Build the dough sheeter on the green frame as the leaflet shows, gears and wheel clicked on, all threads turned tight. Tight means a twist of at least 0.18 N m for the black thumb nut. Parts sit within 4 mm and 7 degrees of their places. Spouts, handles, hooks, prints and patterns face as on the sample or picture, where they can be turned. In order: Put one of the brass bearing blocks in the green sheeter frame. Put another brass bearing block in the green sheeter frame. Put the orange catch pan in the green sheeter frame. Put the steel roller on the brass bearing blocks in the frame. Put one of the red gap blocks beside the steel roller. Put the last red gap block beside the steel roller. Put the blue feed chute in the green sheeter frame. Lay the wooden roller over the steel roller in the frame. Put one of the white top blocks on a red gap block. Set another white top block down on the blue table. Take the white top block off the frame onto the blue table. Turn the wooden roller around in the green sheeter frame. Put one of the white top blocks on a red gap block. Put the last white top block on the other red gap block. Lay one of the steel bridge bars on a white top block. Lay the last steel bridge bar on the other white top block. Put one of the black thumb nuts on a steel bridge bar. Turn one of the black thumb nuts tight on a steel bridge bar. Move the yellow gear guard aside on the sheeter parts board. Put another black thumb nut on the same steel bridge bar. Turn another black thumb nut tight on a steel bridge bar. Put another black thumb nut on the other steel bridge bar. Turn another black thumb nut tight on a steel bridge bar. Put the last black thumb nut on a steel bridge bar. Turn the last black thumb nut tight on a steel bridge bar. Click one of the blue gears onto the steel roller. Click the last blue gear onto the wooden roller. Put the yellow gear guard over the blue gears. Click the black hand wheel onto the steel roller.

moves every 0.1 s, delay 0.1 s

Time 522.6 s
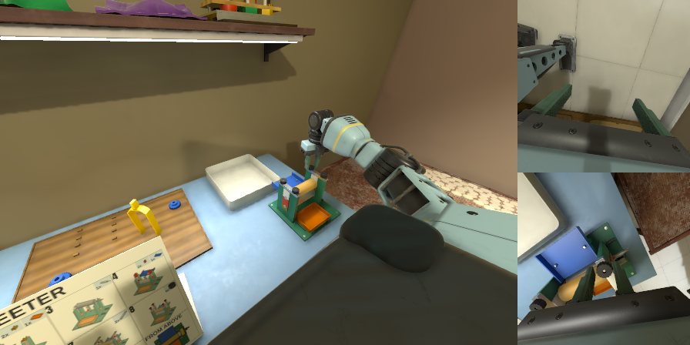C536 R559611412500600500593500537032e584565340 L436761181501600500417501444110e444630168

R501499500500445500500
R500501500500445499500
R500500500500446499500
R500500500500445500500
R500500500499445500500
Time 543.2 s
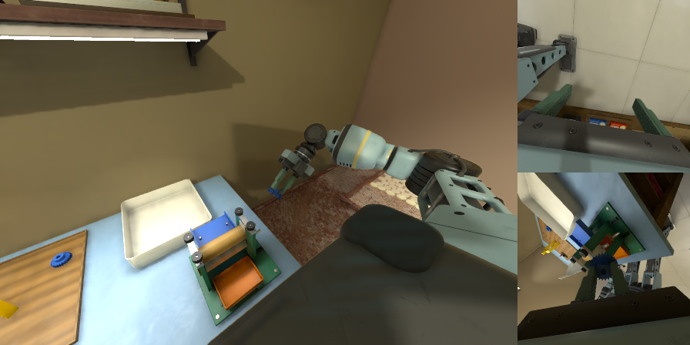C536 R515600361440568458576565495026e603561330 L436761182501600500417501444110e444630168

R498529498498494517500
R498530498498494517500
R498529498498495517500
R498529498498496517500
R498529499499496518500
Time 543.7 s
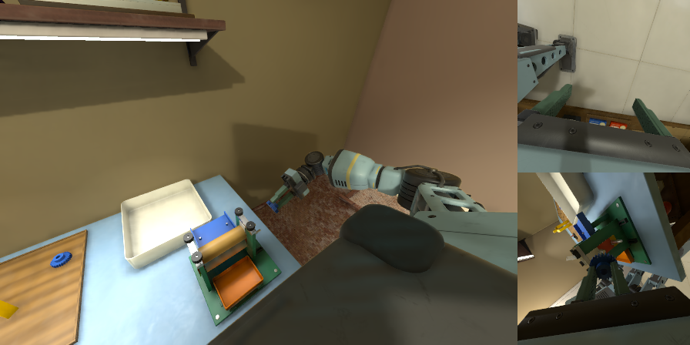C536 R514616360426544449552586499026e601571329 L436761181501600500417501444110e444630168

R498529499499496518500
R498528498499497518500
R497528498500497518500e475539494
R496528498500498518500e468542492
R494525496499499516500e467536492
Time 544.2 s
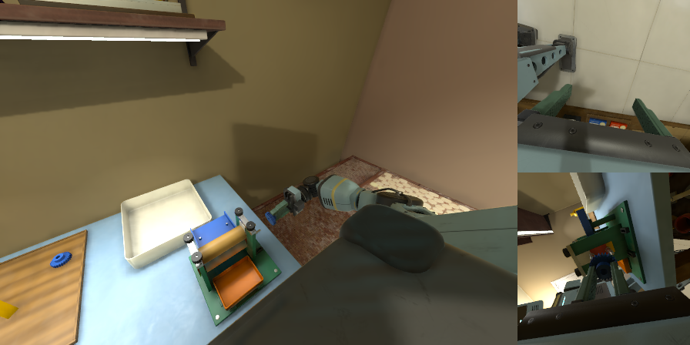C536 R513631359419517443520598501026e590588328 L436761181501600500417501444110e444630168

R492519495500499513500
R492513494500499509500
R493505495500500506500
R495501496
R497500497
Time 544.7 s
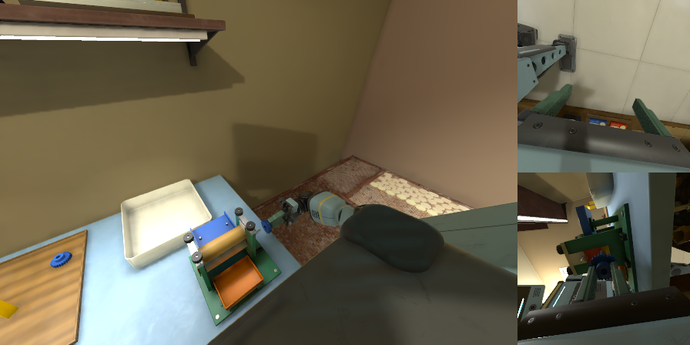C536 R510639357418500442500600500026e577601325 L436761182501600500417501444110e444630168

R498499499e499505497
hold
hold
R499500500
hold
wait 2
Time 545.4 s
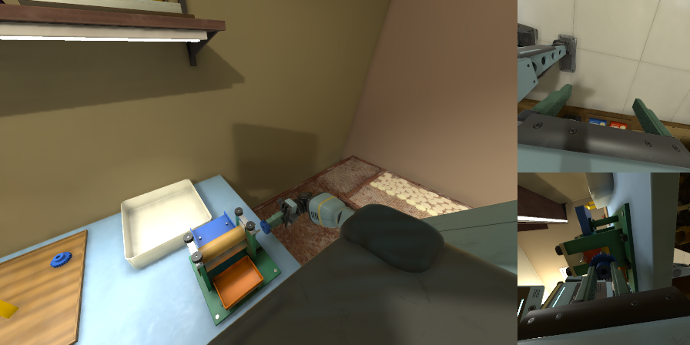C536 R509639356418500442501600500026e576602324 L436761182501600500417501444110e444630169

R499499499500499501500
R497498497
R493498495500500501500
R491499493
R491499493
R492500494
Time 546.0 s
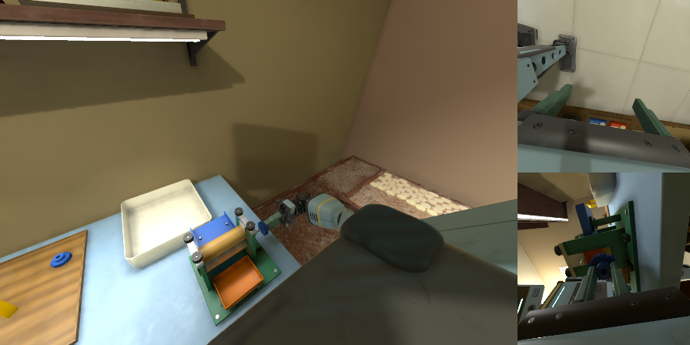C536 R506638354419499442499600500026e577603323 L436761182501600500417501444110e444630169

R495500496
R497500498
R498500499
hold
hold
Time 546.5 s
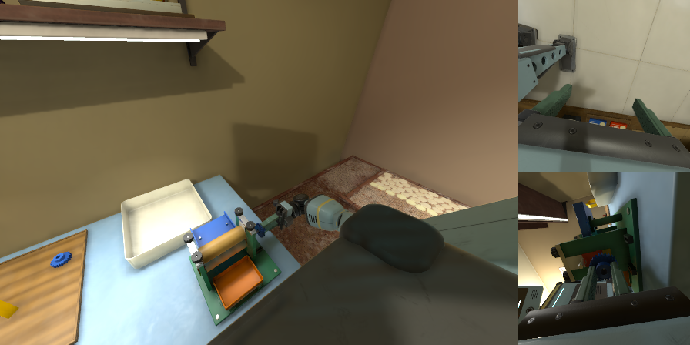C536 R503638352419499442499600500026e578604322 L436761182501600500417501444110e444630169

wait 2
R499500499
R497500498
R495500497
R495500496
R496500496
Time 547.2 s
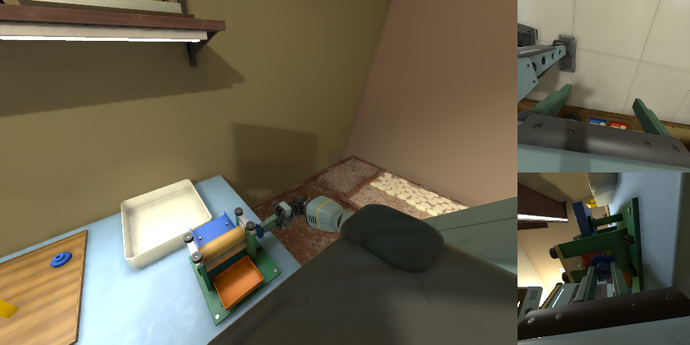C536 R502638351419499442499600500026e578604322 L436761182501600500417501444110e444630169

R496500497
R497500498
R498500499
R500500500500500499500
R500500500
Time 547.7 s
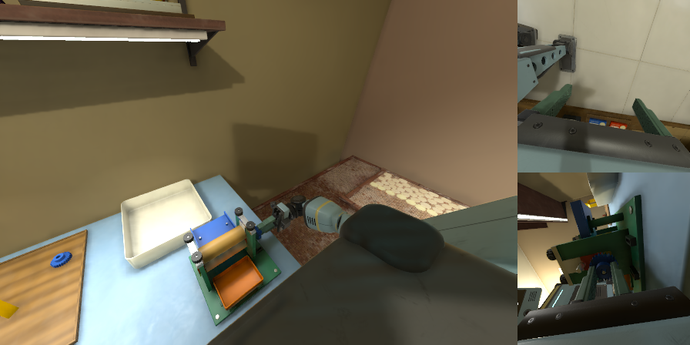C536 R500638350419499442499600500026e578605321 L436761182501600500417501444110e444630169

hold
R498500498
R494500495
R491499494
R491499494
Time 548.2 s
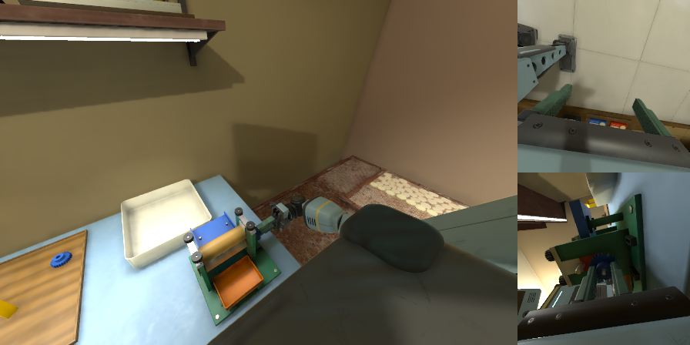C536 R499638349419500442500600500026e578605321 L436761182501600500417501444110e444630169

R492500495
R494500496
R495500496
R494500495
R493500494
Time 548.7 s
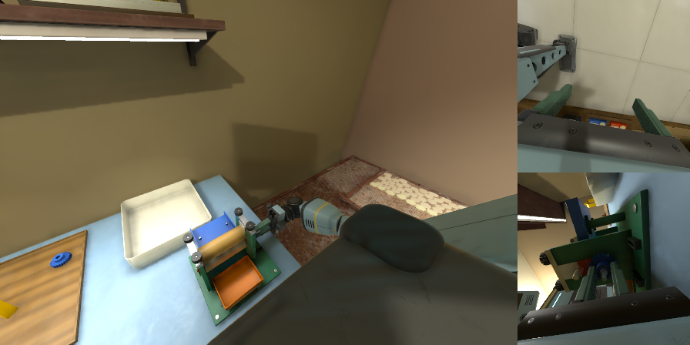C536 R495638347418500442500600500026e578606320 L436761181501600500417501444110e444630168

R491500493
R490499493
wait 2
R488499491
R485499489
R483499487
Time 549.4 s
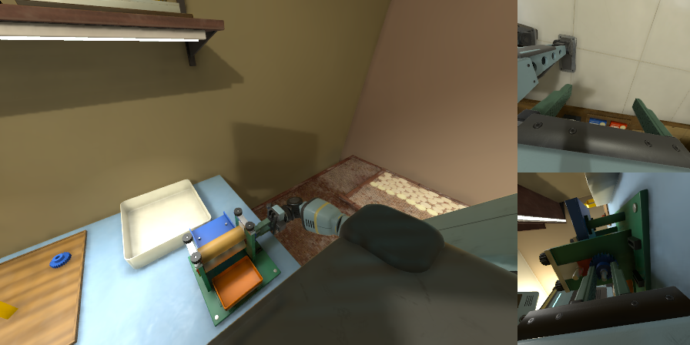C536 R495638347418501442501600500026e578606319 L435760181501600500417500444110e443630168

R481499486
R482499486
hold
hold
R484499488500499501500
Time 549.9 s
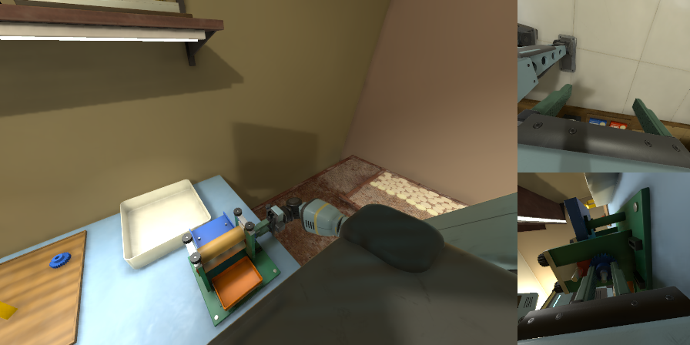C536 R494638346418501443501600500026e578606319 L435760181501600500417500444110e443630168

R485499489
R492499494
R499499498
R501499501
R503500502
hold
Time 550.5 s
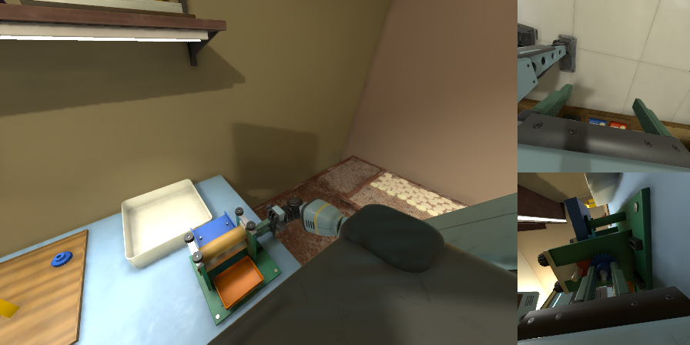C536 R495638347418500443500600500026e579606320 L436761182501600500417501444110e444630169

hold
hold
R501500500500500500510
hold
hold
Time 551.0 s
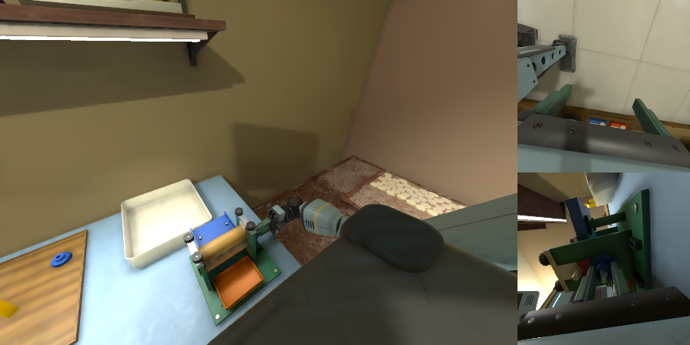C536 R496638347418500442500600500034e578606320 L436761182501600500417501444110e444630169

hold
R501500501
R507500505
R513500510
R520500515500500496500
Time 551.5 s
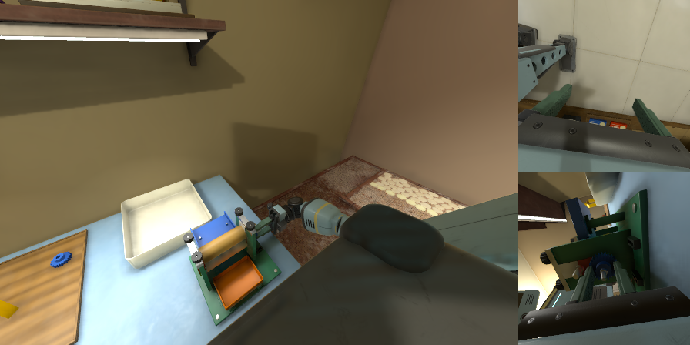C536 R498638349418500442500600500036e578606320 L436761182501600500417501444110e444630169

R524501518500500492500
R523501519500500488500
R519501518500501484500
R517500518501502482500
R517500518501502482500
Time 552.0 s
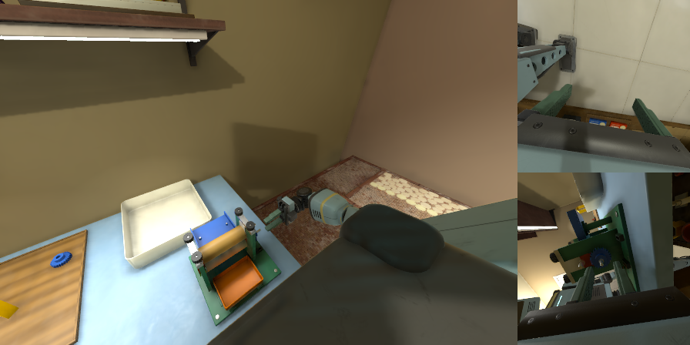C536 R509639358419517443521598500036e583598325 L436761182501600500417501444110e444630169

R516499519501502482500
R516499520501503482500e508479510
R516499519501504482500
R517498519502504482500
R517497520502505482500
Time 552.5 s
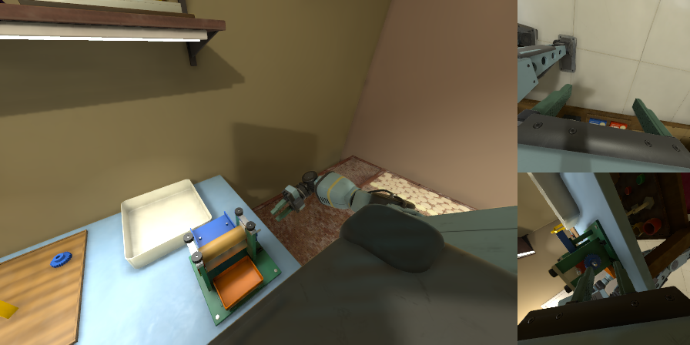C536 R517638367426542448550587499036e586590329 L436761181501600500417501444110e444630168

R516498520502505483500
R516498520502506483500
R517498520502506483500
R517497520503506484500
R517497520503507484503
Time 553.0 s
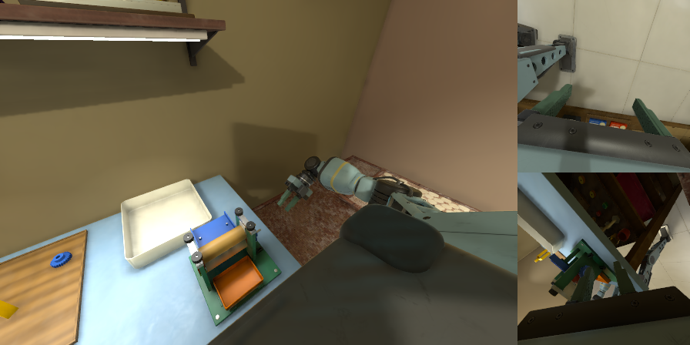C536 R527637378439566457575566495036e588582332 L436761181501600500417501444110e444630168

R517496521504508484500
R517497521504508484500
R517497520504508484500
R517497520505508484500
R517496521505509485500
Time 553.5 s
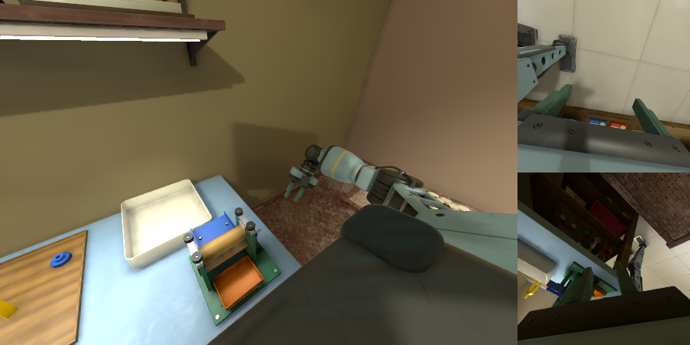C536 R536635389457585469590541486039e587576335 L436761181501600500417501444110e444630168

R517496521505509485500
R517496521506509485500
R518495521507509486500
R518495521507509487500
R518495520507510487500e496490504
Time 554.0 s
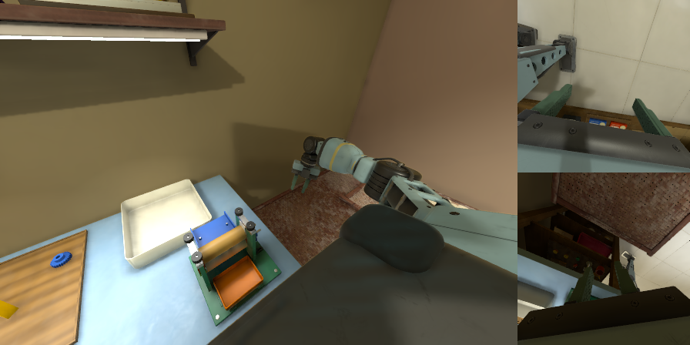C536 R546633401478596485595517473039e585571338 L436761181501600500417501444110e444630168

R516495520507509487500
R515495518507508489500
R510498512505506492500
R507498508504504495500
hold
